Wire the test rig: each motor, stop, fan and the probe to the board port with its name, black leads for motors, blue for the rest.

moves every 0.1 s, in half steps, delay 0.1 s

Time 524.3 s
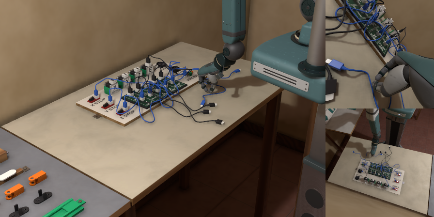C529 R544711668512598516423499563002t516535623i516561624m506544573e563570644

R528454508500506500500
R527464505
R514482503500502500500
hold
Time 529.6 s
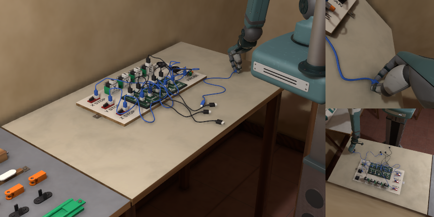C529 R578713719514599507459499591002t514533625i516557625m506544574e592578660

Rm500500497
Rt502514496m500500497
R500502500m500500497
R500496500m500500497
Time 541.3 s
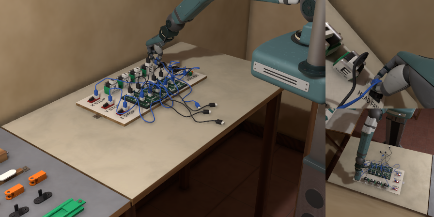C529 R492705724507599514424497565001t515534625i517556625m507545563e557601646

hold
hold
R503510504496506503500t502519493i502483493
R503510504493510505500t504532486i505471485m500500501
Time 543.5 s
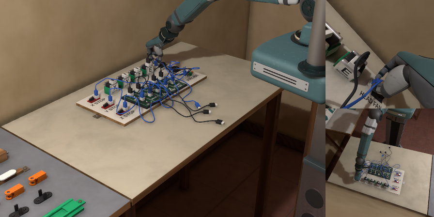C529 R492706724506599512426497567005t514532624i516561625m507544571e557603646

R502442496i500504500m500500502
R504426493500498500500t500499500i500501500
R508410481503496499500t500502500i500499500m499500502
R515404467506492497500i500499500
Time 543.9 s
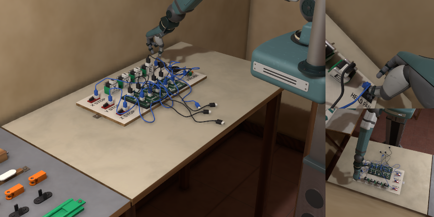C529 R492693724506599513425496566014t516526624i515567625m507544573e557591645

R530424439510486494500t500501500
R542454413513480493500
R549480399515476492500
R550494393516474491500
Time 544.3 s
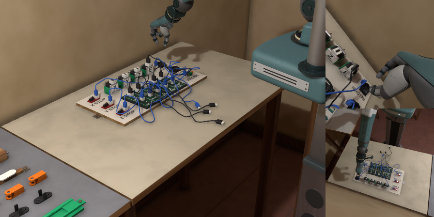C529 R499679710507597522418494557012t516528624i515566625m506543574e560568640

R551502391516474491500
R553504392516474491500
R552504394519472490500
R552504394519472490500
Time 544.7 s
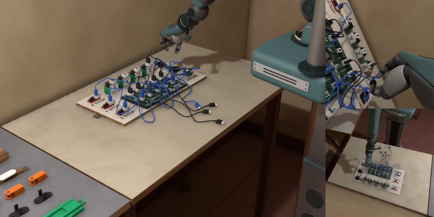C529 R510679689508593536409492540012t516528624i515566625m506543574e561554632

R552504394518474492500
R550504393518474492500
R552508394520472492500
R551516396520472492500
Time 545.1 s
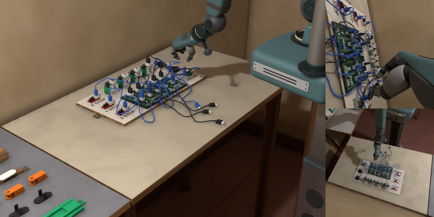C529 R520679668505587550402494521012t516528624i515566625m506543574e561548626

R548536401518472492500
R543556410517474493500
R540576421516476495500
R534584432514480496500
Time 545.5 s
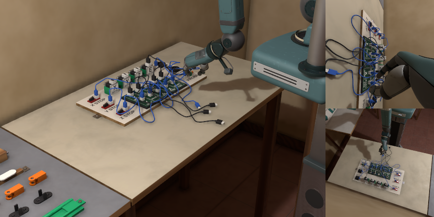C529 R530687649498579561400497501012t516528624i515566625m506543574e555553624

R526578446511484497500
R520562458508488498500
R512536477
R505512491
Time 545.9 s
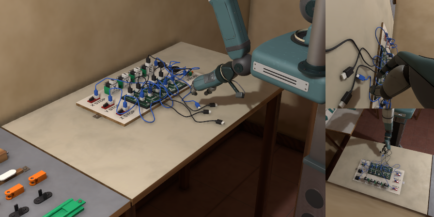C529 R535701639493574566400499490012t516528624i515566625m506543574e544574627

R499500497500500500500
hold
R500500500
hold
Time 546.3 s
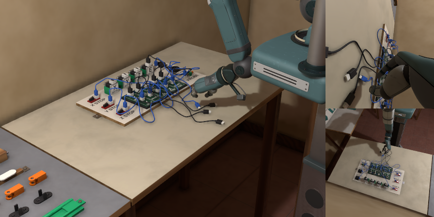C529 R535702638493574566401499490012t516528624i515566625m506543574e543577627

R497504501500500500500
R494512499500498500500
R490520497
R487528500500498500500
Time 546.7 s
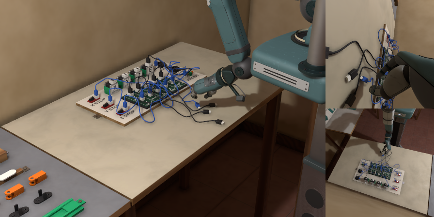C529 R534703638492574566401499489012t516528624i515566625m506543574e543578626

R489530503
R493528510
R497524514500502500500
R498522517500504500500
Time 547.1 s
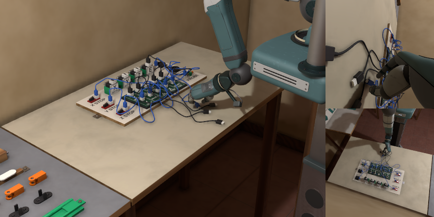C529 R532709640492574567401499489012t516528624i515566625m506543574e541583627

R497518514
R499512506
R499508502
hold
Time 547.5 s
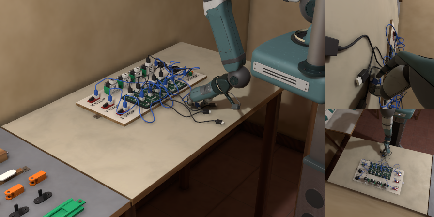C529 R532712642493574567400499491012t516528624i515566625m506543574e542586628

hold
hold
Rt500505500i500495500
hold
hold
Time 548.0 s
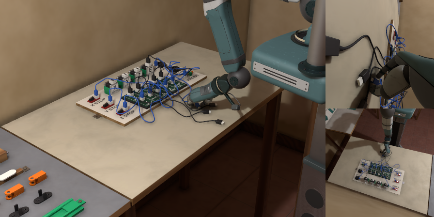C529 R532713642493574567400499491009t516529624i515564625m506543574e542587628

Rt499504500i500495500
Rt499504500i500495500
Ri501495500
Rt500502499i500497499
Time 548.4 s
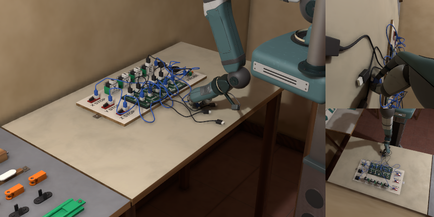C529 R532713642493574567400499491003t515533625i515560626m506543574e542587628

Rt501506497i501493497m500500498
Rt502511496i502489496m501500497
hold
Rm500500497
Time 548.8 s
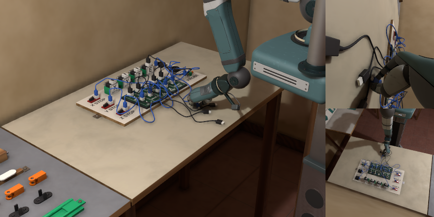C529 R532713642493574567400499491001t516535624i516558625m506544572e542587628

Rt500510497m500500497
Rm500500497
Rm500500497
hold
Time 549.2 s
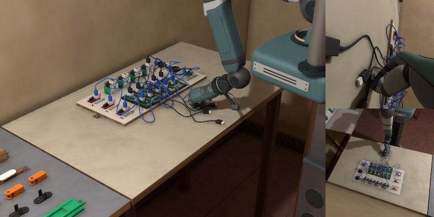C529 R532713642493574567400499491001t516535623i516558625m507544569e542587628

Rm500500497
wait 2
R502494501i501489496m500500497
R502486501
R500474500
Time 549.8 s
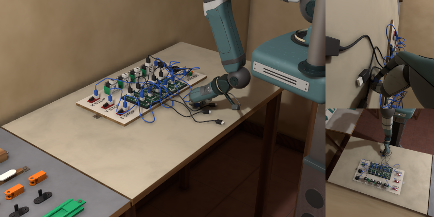C529 R532712642493574567400499491001t516535623i516558625m507544565e542586628

R500470500t501509497m500501499
R500478500
R500490500
hold
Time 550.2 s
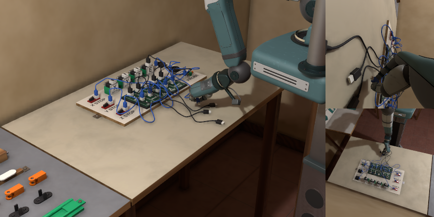C529 R532707642493574567400499491001t516535623i516558625m507545563e543581628

hold
R492476507495504502500
R484448514488510505500
R473418522485516508500
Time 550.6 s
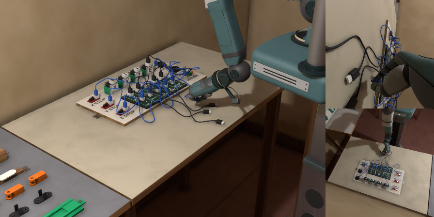C529 R531706642494575566400499491001t516535623i516558625m507545563e543579628

R466406525479518509500
R459412530476522510500
R456430531476524512500
R455450533476524512500
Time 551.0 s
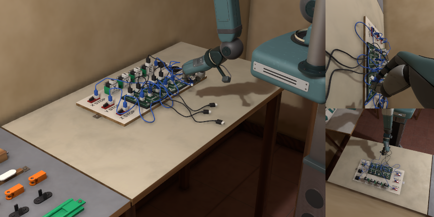C529 R525689647496583555400492505001t516535623i516558625m507545563e551557623

R455466533476524512500
R455478533476526512500
R455486533475526514500
R455492533476526512500
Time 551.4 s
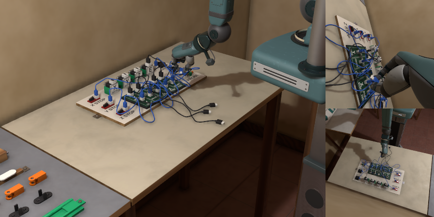C529 R516681653497591540404487523001t516535623i516558625m507545563e556548620

R455494533476526512500
R455496533476526512500
R455496533476526512500
R456498531476526510500
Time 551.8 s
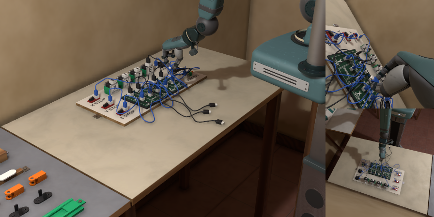C529 R506680659495597524411485543001t516535623i516558625m507545563e556549621

R458498532478526511500
R458498532478526511500
R457498534477526513500
R455500533478528511500
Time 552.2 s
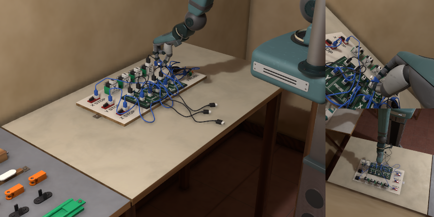C529 R497680665490599509422487561001t516535623i516558625m507545563e555551623

R457508534478528511500
R458522532478528511500
R459542530478526511500
R467570523485520508500
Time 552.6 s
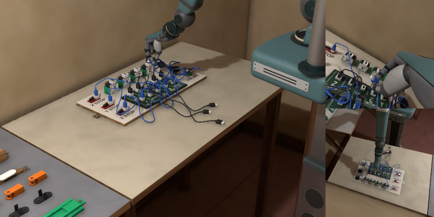C529 R488682671483598495436493577001t516535623i516558625m507545563e553557625

R480592516490514506500
R491584509494508503500
R495562504
R499530502
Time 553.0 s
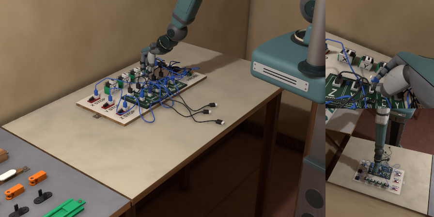C529 R483698674478597488446498584001t516535623i516558625m507545563e548572630

R502512501
hold
Rt499509498
hold
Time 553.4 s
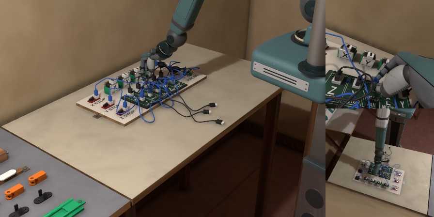C529 R482701674478597488446498584001t516535623i516558625m507545563e547576631

R500502500
R496510498
R496520495499500502500
R495522497496508507500
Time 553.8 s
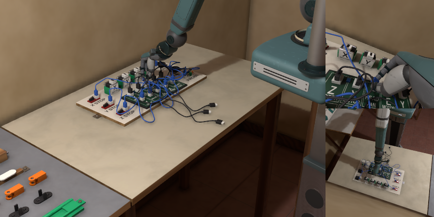C529 R482702674478597488446498584001t516535624i516558625m507545563e546577631

R496518500492516514500
R499514502491522520500
R502510501490524522500
R504508502490524522500
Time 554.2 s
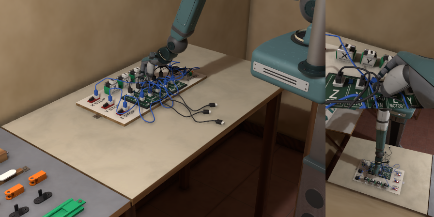C529 R481706674468594487454497589001t515535624i516557625m507545563e546581631

R504508502491522525500
R503510504491522525500
R503512504490520522500
R502512501494514515500t502510497
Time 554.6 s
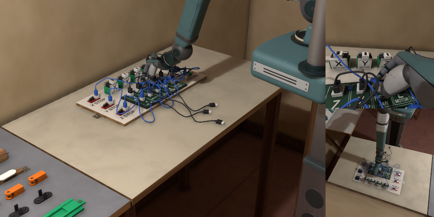C529 R481707674451586487470497595001t515535624i516557625m507545563e545584632

R500512500
R499512502
hold
R497500501
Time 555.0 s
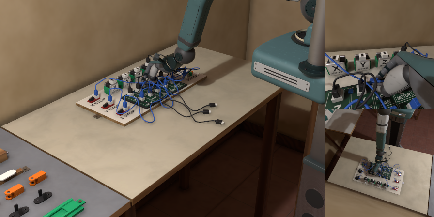C529 R481707674444582488476498597001t515535624i516557625m507545563e545585633

R497488501501498498500
R503476499506492492500
R511466497515484485500
R513470498519478481500
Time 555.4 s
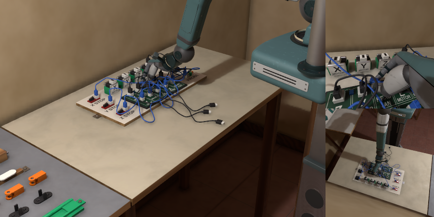C529 R481705674446584488474497596001t515535624i516557625m507545563e546583632

R509480500519476481500
R505488503521476482500
R504492505521476482500
R504494505521476482500
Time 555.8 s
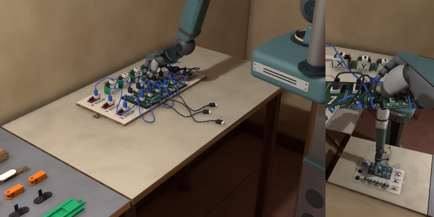C529 R483701674459591493458488590001t515535624i516557625m507545563e547577632

R503496506523476483500
R504498505523474483500
R504498505523476483500
R505500503522478484500
